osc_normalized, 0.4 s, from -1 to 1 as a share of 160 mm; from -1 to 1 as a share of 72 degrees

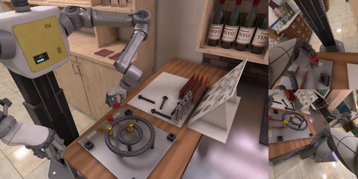R 487 -322 221, 0 0 -100, 85 53 0, 32, tips 15 27 134, 26 76 135, 7 75 135, -11 43 71. L 428 101 80, 0 1 -100, 86 51 0, 22, tips 15 -30 134, 26 -68 135, 7 -70 135, -11 -47 60. Base. Camera 895 -445 676, -43 69 -58, 86 50 -5

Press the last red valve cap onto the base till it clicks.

[0.000, -0.002, -0.001, 0.000, 0.000, 0.000, 0.37, 0.000, 0.000, 0.000, 0.000, 0.000, 0.000, 0.000, 0.000, 0.000, 0.000, 0.000, 0.000, -0.086, -0.611, -0.028, -0.003, 0.000, 0.179, 0.85, 0.000, 0.000, 0.000, 0.000, 0.000, 0.000, 0.000, 0.000, 0.000, 0.000, 0.000, 0.000, 0.000, 0.000, 0.000]
